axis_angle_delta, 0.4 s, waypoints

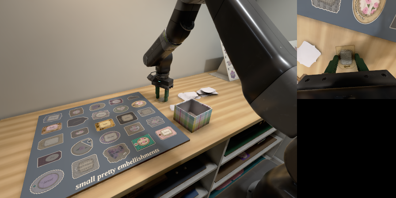R 668 -78 13, 0 0 -100, 94 33 0, 48. Base. Camera 84 320 403, 77 -41 -49, -48 -88 -1

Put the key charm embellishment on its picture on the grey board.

position: 0.0 0.0 -0.1; rotation: 0.00 0.18 -0.98 0.4; gripper: 4.2
